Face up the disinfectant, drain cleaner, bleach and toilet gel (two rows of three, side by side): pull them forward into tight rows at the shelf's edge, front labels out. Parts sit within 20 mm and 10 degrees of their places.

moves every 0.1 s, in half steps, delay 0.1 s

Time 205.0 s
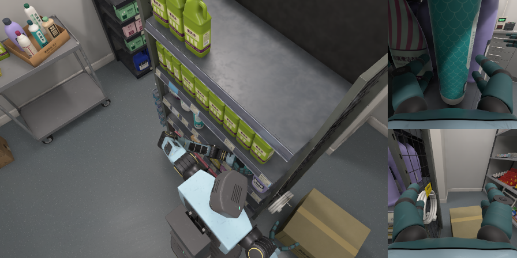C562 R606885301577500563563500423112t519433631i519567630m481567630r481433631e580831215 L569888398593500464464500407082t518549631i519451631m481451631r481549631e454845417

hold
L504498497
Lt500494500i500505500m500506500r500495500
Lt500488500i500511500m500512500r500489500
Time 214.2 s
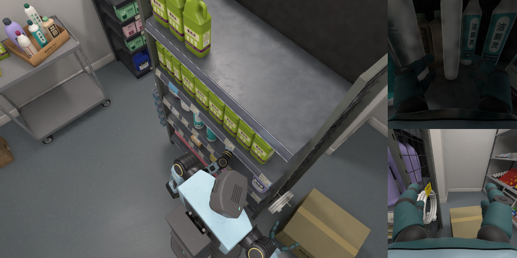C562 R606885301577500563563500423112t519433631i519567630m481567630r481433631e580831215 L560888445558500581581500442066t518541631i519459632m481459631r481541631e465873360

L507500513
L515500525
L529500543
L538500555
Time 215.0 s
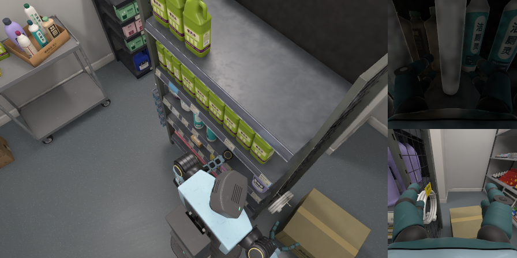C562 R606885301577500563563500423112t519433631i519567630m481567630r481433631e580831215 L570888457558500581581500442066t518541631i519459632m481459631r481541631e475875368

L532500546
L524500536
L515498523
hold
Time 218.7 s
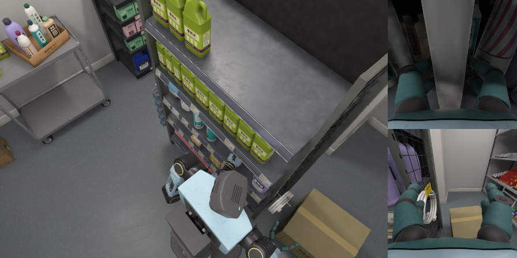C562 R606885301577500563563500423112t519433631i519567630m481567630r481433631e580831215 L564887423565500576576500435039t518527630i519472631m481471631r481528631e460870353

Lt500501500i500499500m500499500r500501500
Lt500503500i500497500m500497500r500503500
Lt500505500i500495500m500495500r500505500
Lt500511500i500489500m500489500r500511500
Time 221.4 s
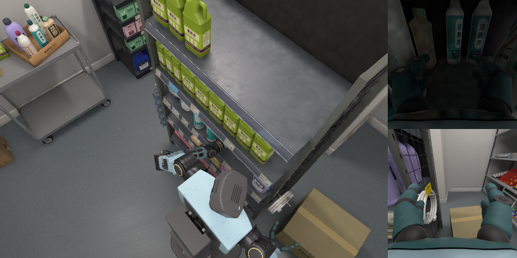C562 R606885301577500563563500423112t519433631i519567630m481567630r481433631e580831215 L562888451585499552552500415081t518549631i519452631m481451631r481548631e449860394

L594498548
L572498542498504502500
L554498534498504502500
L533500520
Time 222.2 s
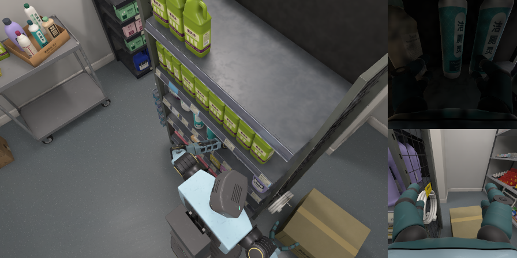C562 R606885301577500563563500423112t519433631i519567630m481567630r481433631e580831215 L582888462587500549549500413081t518549631i519452631m481451631r481548631e468862404

hold
L509500506
L523500514
L542500526
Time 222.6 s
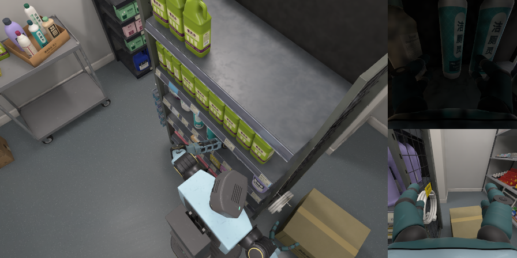C562 R606885301577500563563500423112t519433631i519567630m481567630r481433631e580831215 L582888462587500549549500413081t518549631i519452631m481451631r481548631e469862405

L558498535
L570498541
L574498544
L572496540
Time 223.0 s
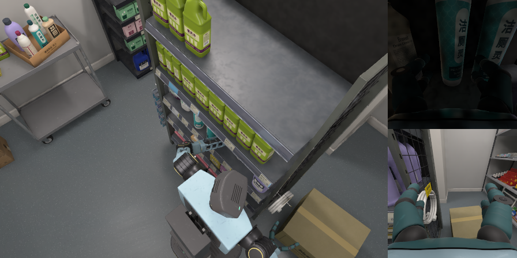C562 R606885301577500563563500423112t519433631i519567630m481567630r481433631e580831215 L590888467587500549549500413081t518549631i519452631m481451631r481548631e478861408

L563496536
L549496529
L537498521
L523498514
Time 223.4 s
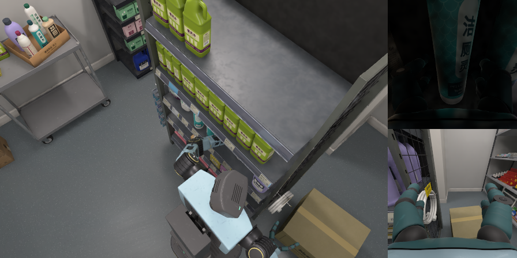C562 R606885301577500563563500423112t519433631i519567630m481567630r481433631e580831215 L601888473587500549549500413081t518549631i519452631m481451631r481548631e492857412

L511498506
L502498502500500500500
Lt501495500i500506500m500506500r500493500
Lt501489500i500512500m500512500r500487500
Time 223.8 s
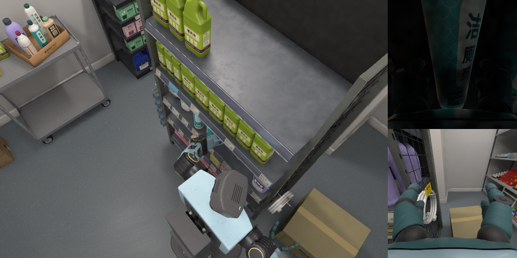C562 R606885301577500563563500423112t519433631i519567630m481567630r481433631e580831215 L604888475587500549549500413081t518549631i519452631m481451631r481548631e496855413

Lt500489500i500512500m500512500
Lt500489500i500512500m500512500r500488500
Lt500499500i500502500m500502500r500498500
Lt500494499i500511499m500511499r500488499
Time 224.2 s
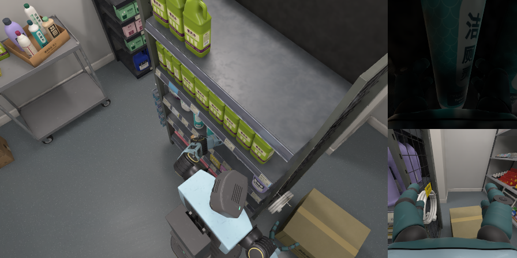C562 R606885301577500563563500423112t519433631i519567630m481567630r481433631e580831215 L604888475587500548548500413059t519538631i519462631m481462631r481537631e497855413

Lt500484497i500526495m500525495r500474495
Lt500475494i500538488m500537488r500462488
L498498500t500477494
L498492500m500536488
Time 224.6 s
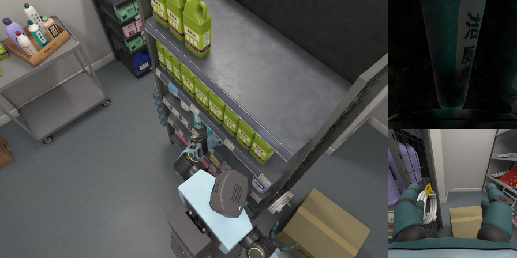C562 R606885301577500563563500423112t519433631i519567630m481567630r481433631e580831215 L605888475587500549549500413054t519534631i519464631m481464631r481534631e497855413

L498488500t500479495
Li500537488r500466489
L498488498
hold
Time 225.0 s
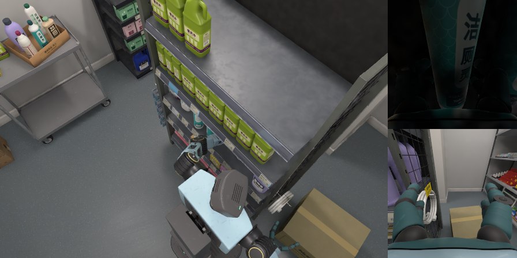C562 R606885302577500563563500423112t519433631i519567630m481567630r481433631e580831215 L605888475587500549549500413053t519534630i519464631m481464631r481534631e496855413

hold
hold
hold
L483496489
L469496478500502500500
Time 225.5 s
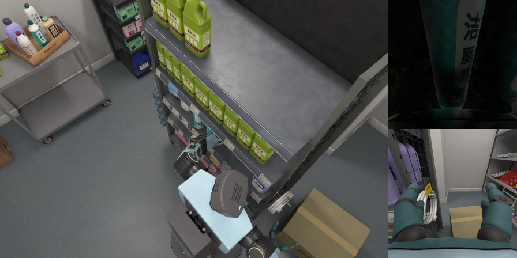C562 R606885301577500563563500423112t519433631i519567630m481567630r481433631e580831215 L604887475587500548548500413053t519534630i519464631m481464631r481534631e496855413

L445496462500504500500
L424492450502506500500
L405492438502508500500
L391490429502510500500
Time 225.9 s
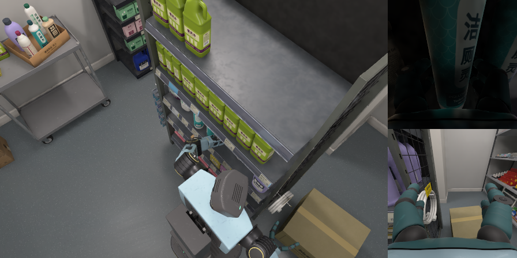C562 R606885301577500563563500423112t519433631i519567630m481567630r481433631e580831215 L598887470588501547547500412053t519534630i519464631m481464631r481534631e486859411

L384492424502512500500e365484487
L380494423500514498500e369464497
L378494423500516498500e375442507
L378496423500518498500
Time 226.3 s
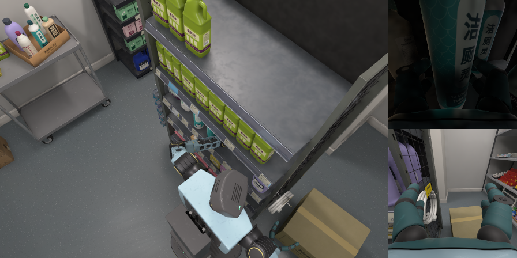C562 R606885301577500563563500423112t519433631i519567630m481567630r481433631e580831215 L580887459591501542542500409053t519534630i519464631m481464631r481534631e464858408

L381496418502522498500
L388496411502524500500
L396496403500524500500
L404496393500526500500
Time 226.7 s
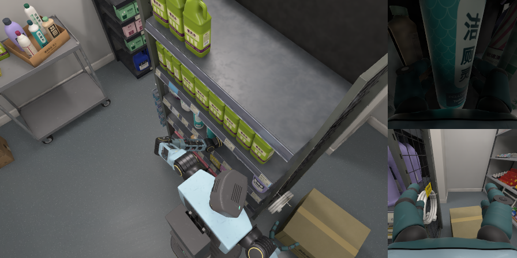C562 R606885301577500563563500423112t519433631i519567630m481567630r481433631e580831215 L560887447594500533533500406053t519534630i519464631m481464631r481534631e446846410

L419496384500526498500
L436496376500526498500
L465496368500528498500
L497498366500528498500
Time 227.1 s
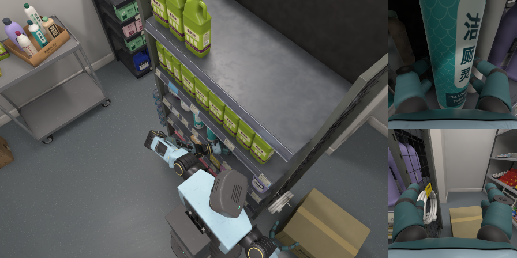C562 R606885301577500563563500423112t519433631i519567630m481567630r481433631e580831215 L547887429598500520520500402053t519534630i519464631m481464631r481534631e438833412

L535496372500528498500
L564498383500528500500
L585496399500528500500
L595496417500528500500
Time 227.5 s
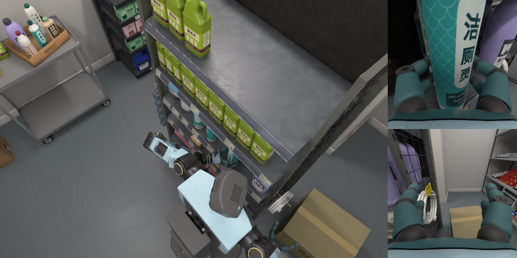C562 R606885301577500563563500423112t519433631i519567630m481567630r481433631e580831215 L550887408600500506506500400053t519534630i519464631m481464631r481533631e438836410

L592496440500524500500
L584496462500522500500
L567498480500518502500
L551498491500514502500
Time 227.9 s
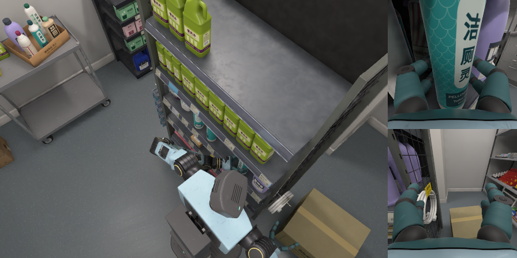C562 R606885301577500563563500423112t519433631i519567630m481567630r481433631e580831215 L564887397600499492492500400053t519534630i519464631m481464631r481533631e445847408

L532502495
L516510499t500485497i500529492m500528492r500474493
L505508497500502500500t500495500i500510499m500510499r500491499
L500504500t500501500i500499500m500499500r500501500
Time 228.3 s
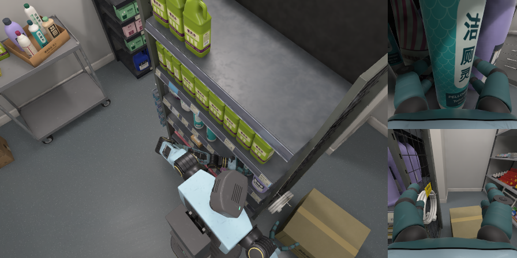C562 R606885301577500563563500423112t519433631i519567630m481567630r481433631e580831215 L571887396599500487487500401053t519534630i519464631m481464631r481534631e451849410

Lt500503500i500497500m500497500r500503500
L498500498t500505500i500495500m500495500r500505500
Lt500510500i500491500m500491500r500511500
hold
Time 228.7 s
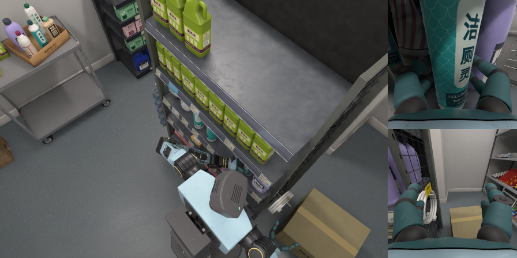C562 R606885301577500563563500423112t519433631i519567630m481567630r481433631e580831215 L571888396599500486486500401060t519537630i519461631m481461631r481537631e451850410

Lt500505500i500496500m500496500r500506500
hold
Lt500500501m500501500
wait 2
L482500502500496500500
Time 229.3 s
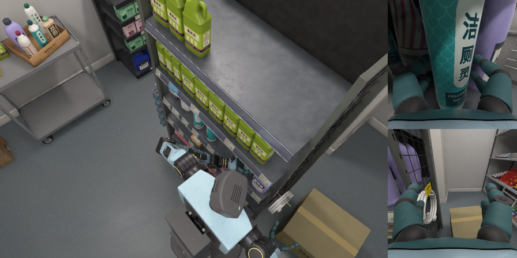C562 R606885301577500563563500423112t519433631i519567630m481567630r481433631e580831215 L571888396599500486486500401075t519545631i519454631m481455631r481545631e451850410

L462500502500488500500
L435500503500478500500
L417498505500470500500
L412498508502460500500
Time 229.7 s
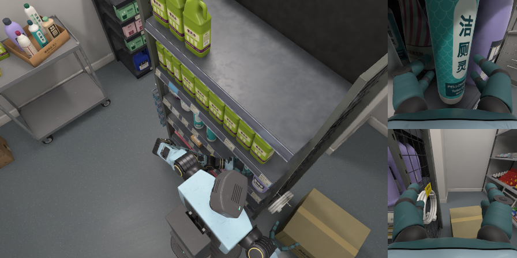C562 R606885301577500563563500423112t519433631i519567630m481567630r481433631e580831215 L565888396600500493493500400074t519545631i519454631m481455631r481545631e447848408

L415500515502454500500r500499500
L425500522502450498500t500496500i500507500m500507500r500492500e440496425
L434500528500448498500t500497500i500503500m500503500r500497500e451502420
L445500530500446500500t500493500i500511500m500511500r500488500e462510416
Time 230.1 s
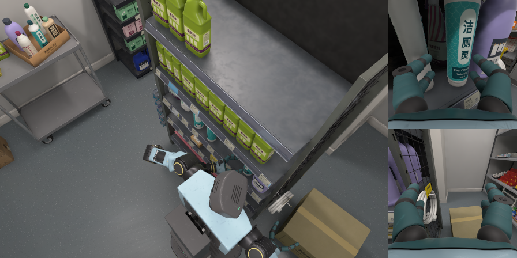C562 R605885301577500563563500423112t519433631i519567630m481567630r481433631e580831215 L552888399599500517517500401070t519544631i519457631m481458631r481542631e435846398

L454500532500446500500t500499500i500500499m500499500r500501500e473516410
L461502530500450500500i500499500e482520414
L469502529500456500500e490520420
L476500523500466500500
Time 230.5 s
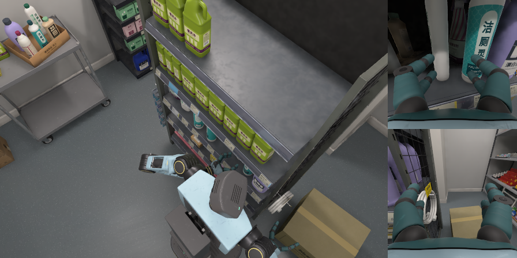C562 R605885301577500563563500423112t519433631i519567630m481567630r481433631e580831215 L545888405590500543543500410065t519541631i519459631m481459631r481540631e430847385

L483500518500474500500
L490500512500482500500
L495500507500490500500
hold
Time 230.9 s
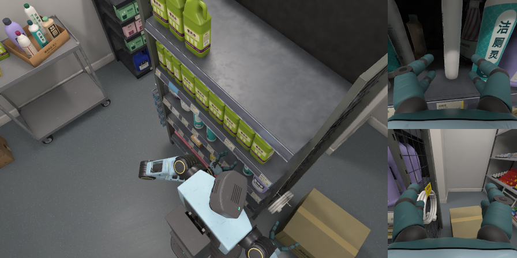C562 R606885301577500563563500423112t519433631i519567630m481567630r481433631e580831215 L542888408583500555555500417067t519542631i519458631m481458631r481542631e430850377

hold
hold
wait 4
L521500514
L544500528
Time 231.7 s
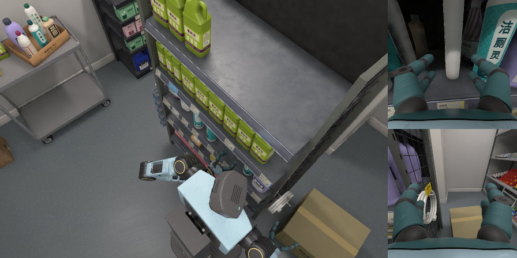C562 R606885301577500563563500423112t519433631i519567630m481567630r481433631e580831215 L542888408583500556556500417067t519542631i519458631m481458631r481542631e430850376

L570500545
L585500554
L585498556
L576498554500502500500
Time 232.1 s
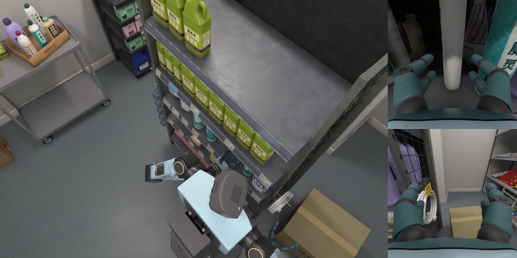C562 R606885301577500563563500423112t519433631i519567630m481567630r481433631e580831215 L553888415583500556556500417067t519542631i519458631m481458631r481542631e436857375

L562498544
L546498535
L529500521
hold
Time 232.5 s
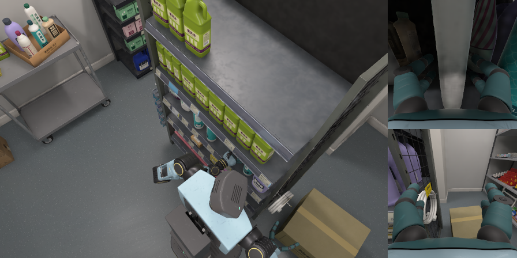C562 R606885301577500563563500423112t519433631i519567630m481567630r481433631e580831215 L563888422583499556556500417067t519542631i519458631m481458631r481542631e445864376

hold
L500500502t500495500i500505500m500506500r500494500
Lt500489500i500511500m500512500r500488500
Lt500489500i500512500r500488500
